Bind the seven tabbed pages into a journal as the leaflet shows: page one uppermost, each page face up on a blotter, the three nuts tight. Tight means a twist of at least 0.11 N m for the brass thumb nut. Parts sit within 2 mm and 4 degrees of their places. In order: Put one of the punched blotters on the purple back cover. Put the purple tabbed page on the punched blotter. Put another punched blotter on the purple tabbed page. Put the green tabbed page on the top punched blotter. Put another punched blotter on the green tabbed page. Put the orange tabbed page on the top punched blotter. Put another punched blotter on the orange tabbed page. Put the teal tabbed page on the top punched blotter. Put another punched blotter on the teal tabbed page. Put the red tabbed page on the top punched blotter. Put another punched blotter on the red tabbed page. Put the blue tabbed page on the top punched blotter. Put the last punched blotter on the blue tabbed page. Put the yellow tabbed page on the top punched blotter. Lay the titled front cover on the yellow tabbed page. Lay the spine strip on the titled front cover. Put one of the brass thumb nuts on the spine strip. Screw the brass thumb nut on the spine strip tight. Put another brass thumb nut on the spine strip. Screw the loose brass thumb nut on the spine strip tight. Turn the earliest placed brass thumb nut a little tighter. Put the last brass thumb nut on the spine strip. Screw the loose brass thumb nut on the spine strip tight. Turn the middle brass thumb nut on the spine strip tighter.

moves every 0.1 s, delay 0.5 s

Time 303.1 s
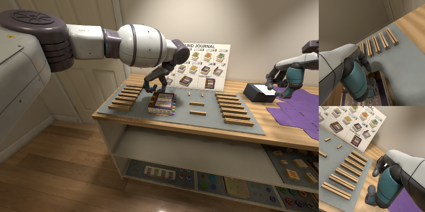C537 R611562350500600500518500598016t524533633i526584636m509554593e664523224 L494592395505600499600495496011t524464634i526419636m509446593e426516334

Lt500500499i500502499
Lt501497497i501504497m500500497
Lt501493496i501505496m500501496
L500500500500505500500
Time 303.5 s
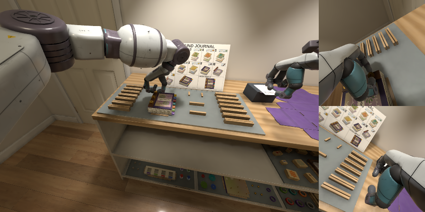C537 R611562350500600500518500598016t524533633i526584636m509554593e664523224 L494592395505600499600495496006t524461634i527424636m509446593e426516334

L500500501500527500500t500493498i501507497m500500496e482489494
L499499502500549500500m500500496
L498498502501560500500m500500496e452489486
L499499502501561499500m500500496e446493483
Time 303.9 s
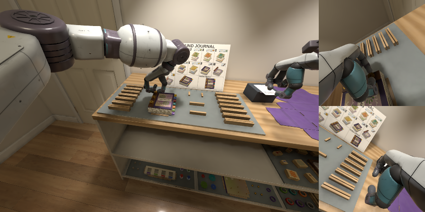C537 R611562350500600500518500598016t524533633i526584636m509554593e664523224 L494592395505600499600495496005t524461633i527427635m509446591e426516334

L499499503500562499500
L500499503500561499500m500500496e445505480
L500499502501555499500
L500499502501550498500e462505483
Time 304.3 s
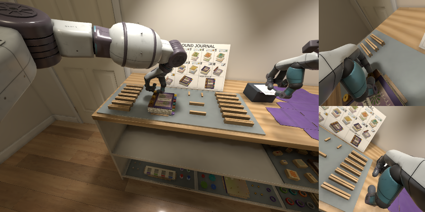C537 R611562350500600500518500598016t524533633i526584636m509554593e664522224 L494592396503600497587496451003t524460633i527427635m509447586e419513332

L500499502500545498500m500499498e469504485
L501499501500541498500
L501499501500537498500e482513493
L500499502500536498500m500498499
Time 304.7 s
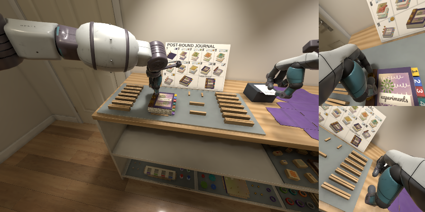C537 R611562350500600500518500598016t524533633i526584636m509554593e664522224 L494591397499600494518495402003t524460633i527427635m509446582e398512325

L501499501499535498500
L501499501499534499500
L501499501499534499500e501532506
L501499501499535499500e505546509
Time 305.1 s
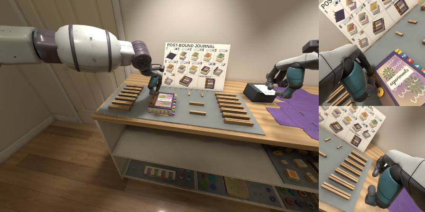C537 R611562350500600500518499598016t524533633i526584636m509554593e664522224 L494591397496600496456495411004t524460633i527427635m509446579e386515319

L501499500499538499500e511556511
L501500500499540500500e522558514
L501500500499532500500e523542512
L501499500499516499500
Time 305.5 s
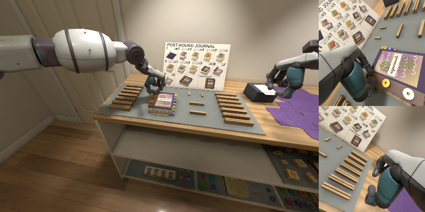C537 R611562350500600500518500598016t524533633i526584636m509554593e664523224 L495591397495600498418495443004t524460633i527427636m509444578e382522319

L501499499499505500500
hold
L500499500
Lt501494498
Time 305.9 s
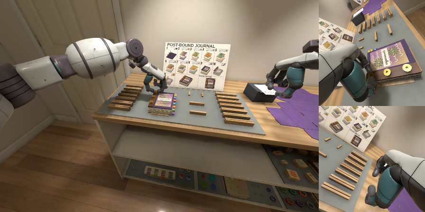C537 R611562350500600500518500598016t524533633i526584636m509554593e664522224 L495591397495600501400495494004t524460633i527427636m509444578e387542323

Lt501497499i501503498
L500498500t500501500i500500501
L500496500500489500500i500499500e492493496
L499496500500473500500t500501500e480486490
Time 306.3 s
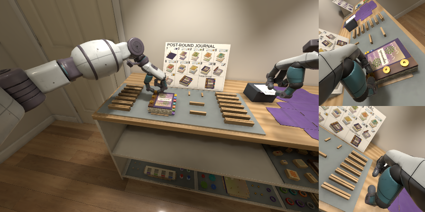C537 R611562350500600500518500598016t524533633i526584636m509554593e664522224 L495591397495600501400495503004t524460633i527427636m509444578e391547325

L498496500500463500500t500501500i500499499e477484488
L498498499500460499500t500502500i500498500e480485489
L499498500501461499500t500504500i499495500
L499500500501462499500t500503500i499494500m500501506e489483493
L499501499501462499500t500501500m500502509e496481497
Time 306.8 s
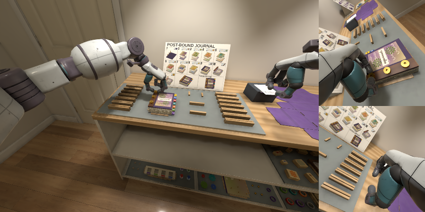C537 R611562350500600500518500598016t524533633i526584636m509554593e664522224 L495591397495600500400495497006t524461633i527426636m509444578e389546324

L499500499501462500500m500502509
L499500498501461500500m500500507e506489503
L499500499501459500500m500500506
L499500499500455500500e521489511
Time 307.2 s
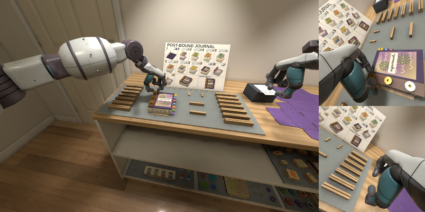C537 R611562350500600500518500598016t524533633i526584636m509554593e664523224 L495589397495600497416494446009t524463633i527424636m509444578e382540320

L500501499500452501500
L500501498500447502500e539492519
L501503498500442502500i500501499
L501503498500439502500e555498522
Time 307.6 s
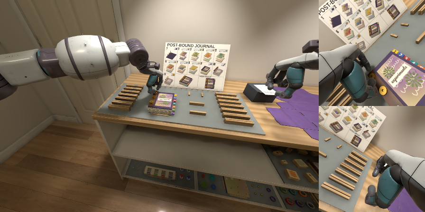C537 R611562350500600500518500598016t524533633i526584636m509554593e664522224 L494589397498600495457495410011t524464633i526419636m509446589e382533320

L502504498500439502500e557500520
L502504497499439502500e560481516
L502505497498439502500e560462510
L501499499499455503500e545464504
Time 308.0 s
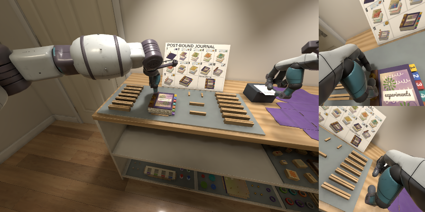C537 R611562350500600500518500598016t524533633i526584636m509554593e664523224 L494590396503600495525494403011t524464633i526419636m509446593e392531326

L501498499500480502500
hold
L498501500499500501500
hold
